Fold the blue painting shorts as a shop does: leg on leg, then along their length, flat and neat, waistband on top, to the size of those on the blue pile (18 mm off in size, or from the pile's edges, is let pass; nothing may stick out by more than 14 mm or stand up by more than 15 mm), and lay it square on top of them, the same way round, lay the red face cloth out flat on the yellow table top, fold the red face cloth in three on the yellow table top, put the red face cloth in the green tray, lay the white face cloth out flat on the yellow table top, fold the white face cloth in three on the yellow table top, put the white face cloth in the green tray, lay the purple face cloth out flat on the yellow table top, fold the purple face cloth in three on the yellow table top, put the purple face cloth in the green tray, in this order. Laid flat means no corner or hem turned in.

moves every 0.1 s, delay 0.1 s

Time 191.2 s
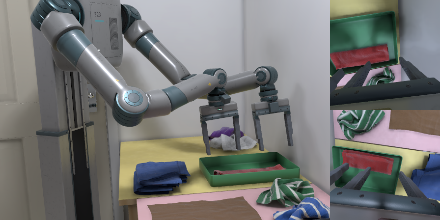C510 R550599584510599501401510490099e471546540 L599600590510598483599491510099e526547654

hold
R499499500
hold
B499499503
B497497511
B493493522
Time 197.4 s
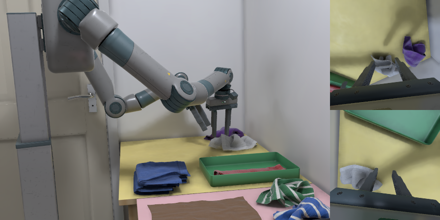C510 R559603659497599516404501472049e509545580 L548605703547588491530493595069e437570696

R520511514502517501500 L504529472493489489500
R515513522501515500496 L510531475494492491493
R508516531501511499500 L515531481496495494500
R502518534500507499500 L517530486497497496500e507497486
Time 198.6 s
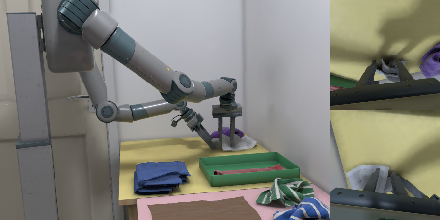C510 R566614675500598519400500496038e508540600 L555624691561579491515500599059e430573680

hold
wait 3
R498499499 L499499499
R498498499
hold
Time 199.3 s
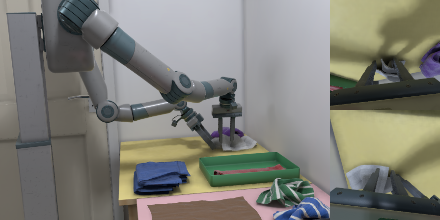C510 R566614675500598519400500496038e508540600 L555624691561579491515500599059e430573681

hold
R499499499
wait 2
L500499499500500500486
hold
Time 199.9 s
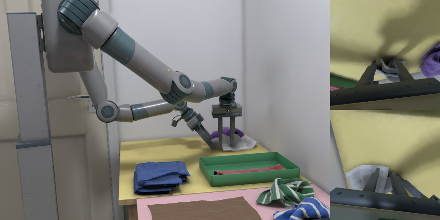C510 R566614675500598519400500496038e508540600 L555624691561579491515500599059e430573680

hold
hold
L499499500500500500484
hold
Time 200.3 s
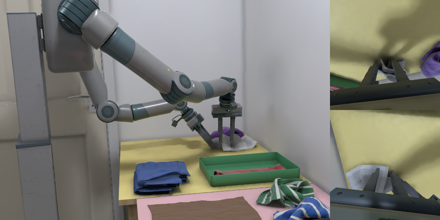C510 R566614675500598519400500496038e508540600 L555624690561579491515500599032e430573680

hold
hold
L499498500500500500490
L499498500500500500490
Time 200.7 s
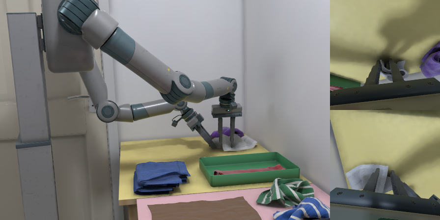C510 R566614675500598519400500496038e508540600 L555624690561579491515500599020e430573680

L499499500500500500494
hold
hold
hold
L499498499500500499493
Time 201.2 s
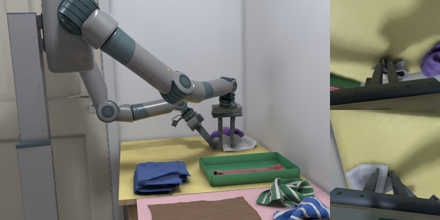C510 R566614675500598519400500496038e508540600 L555624691561579490515500599013e430573680

L499498499500500499493
hold
L499499500
hold
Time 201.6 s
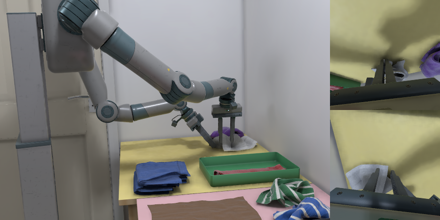C510 R566614675500598519400500496038e508540600 L555623690561579490515500599004e430573680

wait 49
R498502501
R498505503
R498511505 L498498500
R498514506500500500497 L497497501501500501500
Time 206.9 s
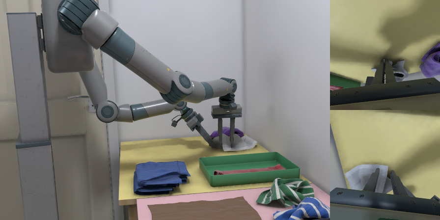C510 R566616676500598519400500496038e508540600 L555623690561579490515500599004e430573680

R497517505 L497497502
R498517504500500500500 L497497502
R498516502 L498497502
R499512502 L498497502
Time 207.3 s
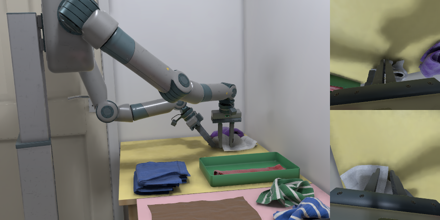C510 R566622677499598519400500496035e507540604 L554623691560579491515499599004e430573681

hold
R499502500
hold
hold
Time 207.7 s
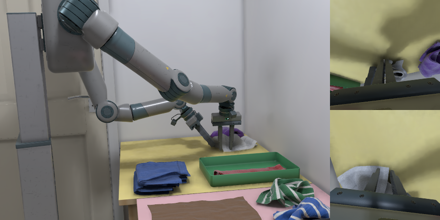C510 R566624678499598519400500496035e507539607 L554623692560579491515499599004e430573681

R499499499
R499500499
R499501499
R499501500
R499502500
R499502500
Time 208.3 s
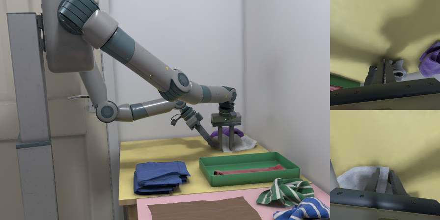C510 R566625678499598519400500496035e507539607 L554623692560579491515499599004e430573681

R498502500
R498501500
hold
hold
hold
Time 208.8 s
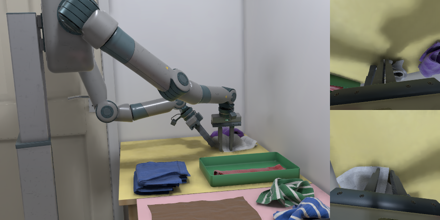C510 R566626678500598519400500496035e507539608 L554622692560579491515499599004e430573681

R498501500
R499501500500500501495
hold
R500501499500500501493
R501501499
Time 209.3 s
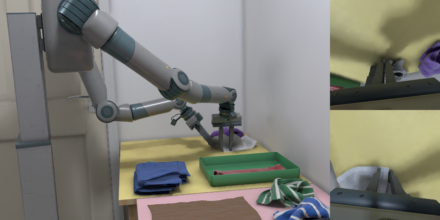C510 R566626678499598519400500496024e507538608 L554622692560579491515499599004e430573681

R501501499500500500495
R501501499
R501501499500500500496
R501501499
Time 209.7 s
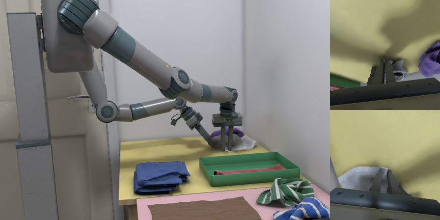C510 R567626679499598519400500496015e507537609 L554622692560579491515499599004e430573681

R501501499500500500495
R502501498
R501501498500500500497
R502501498
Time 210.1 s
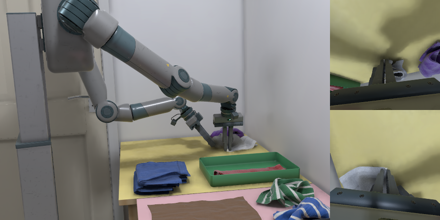C510 R568626679499598519400500496007e508536610 L554622692560579491515499599004e430573681

hold
R502501499
hold
hold
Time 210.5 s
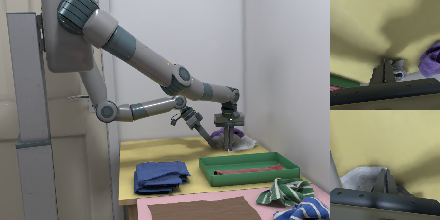C510 R569626679499598519400500496007e508534612 L554622692560579491515499599004e430573681

R499501498
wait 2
R498496496 L496494502502502500500
R497489494501499498500 L492488504504504500500
R496480490501499497500 L488479507508508501500
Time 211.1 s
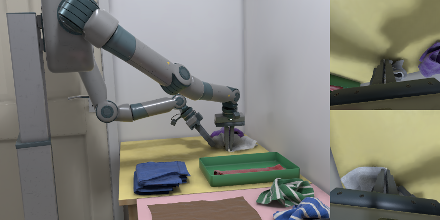C510 R569625679499598519400500496007e508534612 L554622692560579491516499599004e429573681

R495472486502499496500 L487473509510511501500
R494467484502499495500 L489470510512514501500
R494467483502498494500 L493471511512515502500
R494468483501498494500 L496472510513515502500
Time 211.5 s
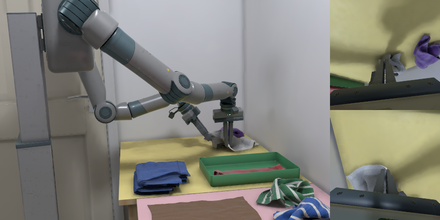C510 R568618675503598521400505495006e508541599 L550615695559580493527489596004e427574686

R495470482501498493500 L498473509513515502500
R494470480501499493500 L498474509513515502500
R494471479501499493500 L499473508513515502500
R494471479501499493500 L499474507512515502500
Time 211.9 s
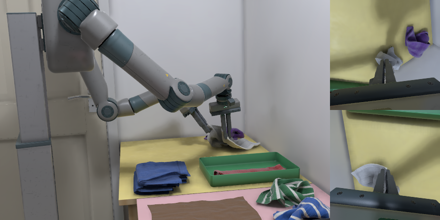C510 R567608669511597522401513493006e506546587 L550606698556582495543475587004e429573695

R494471481500499493500 L500473506512515502500
R494470482500499493500 L500473505512515502500
R494469483501499493500 L501472505513515502500e516490519
R494468484501499493500 L501471503512515502500
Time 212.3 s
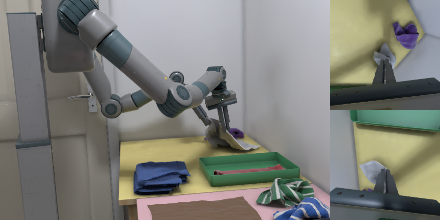C510 R565598663519595522403522492006e506549577 L550597700554584498558465574004e433570703

R494468485501499493500 L501469502512515502500
R494467486501500492500 L501468501511516502500
R494466487501500492500 L502467501511516502500
R494465487501500492500 L503466502511516502500
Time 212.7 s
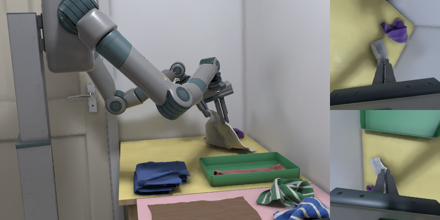C510 R563587657528593524405530492006e505549570 L550587701552585501570456557004e439567709

R495464488500500492500 L504465501511516502500
R495464488500500492500 L504463502511516502500
R494464489501500492500 L504462501510516502500
R494463489501500492500 L504461501510516502500
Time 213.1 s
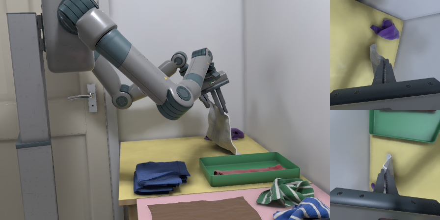C510 R561575653536590524408539492006e506548565 L552576702551586502580452536004e446561717

R494463490501500492500 L504462501510516502500
R495468492501500494500 L504467501509514501500e522480512
R495475495500500495500 L503474501507511501500
R497485496500500497500 L501484501
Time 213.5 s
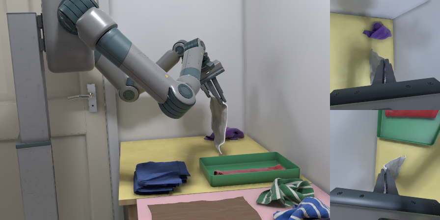C510 R560564650544586525412548492006e508546561 L554563702550587504585450515004e454553723

L500491500502503500500
R499497499
hold
hold
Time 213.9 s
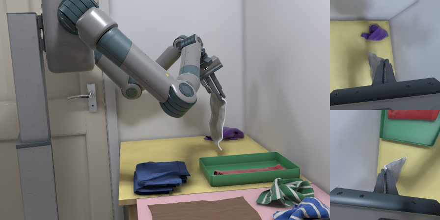C510 R559560649547585525414550492006e509545561 L554559702550587504586450508004e456551724

hold
hold
hold
hold
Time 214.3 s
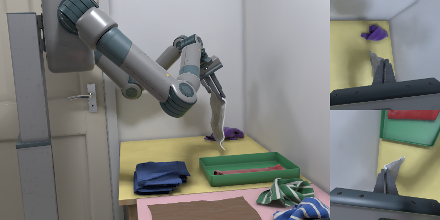C510 R559560649547585525414550492006e509545561 L554559702550587504586450508004e456551724

L499499500
hold
hold
hold
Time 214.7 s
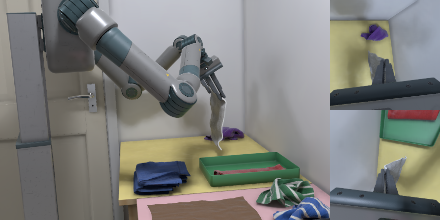C510 R559560649547585525414550492006e509545561 L554559702550587504586450508004e456551724

hold
hold
hold
hold
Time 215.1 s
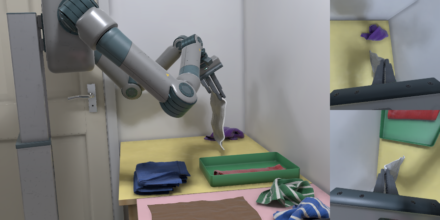C510 R559560649547585525414550492006e509545561 L554559702550587504586450508004e456551724

hold
hold
hold
hold
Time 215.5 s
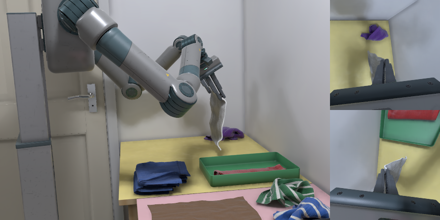C510 R559560649547585525414550492006e509545561 L554559702550587504586450508004e456551724

hold
hold
hold
hold
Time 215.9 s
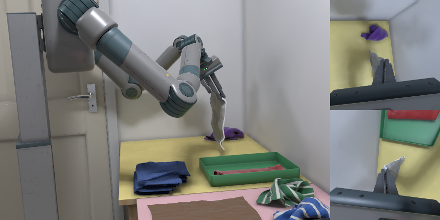C510 R559560649547585525414550492006e509545561 L554559702550587504586450508004e456551724

hold
hold
hold
hold
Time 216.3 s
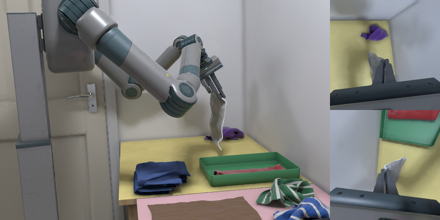C510 R559560649547585525414550492006e509545561 L554559702550587504586450508004e456551724

hold
hold
hold
hold
